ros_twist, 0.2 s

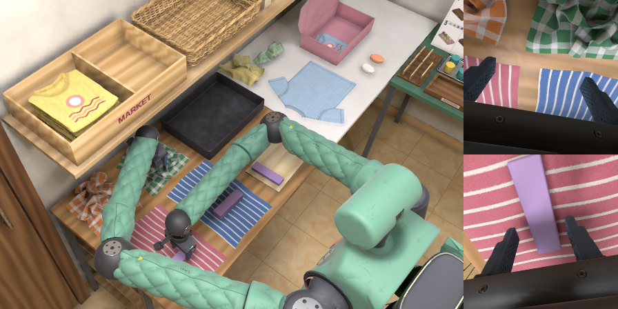R 604 207 852, 0 0 -100, 100 3 0, 60. L 895 77 932, 0 0 -100, 0 -100 0, 110. Base. Camera -25 700 2474, 39 -46 -80, -73 -68 4

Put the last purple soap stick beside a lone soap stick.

right_twist: {linear: {x: 0.004, y: -0.157, z: 0.092}, angular: {x: 0.00, y: 0.01, z: -0.33}}
right_gripper: {position: 0.060}
left_twist: {linear: {x: 0.000, y: 0.000, z: 0.000}, angular: {x: 0.00, y: 0.00, z: 0.00}}
left_gripper: {position: 0.110}
cmd_vel: {linear: {x: 0.000, y: 0.000}, angular: {z: 0.00}}
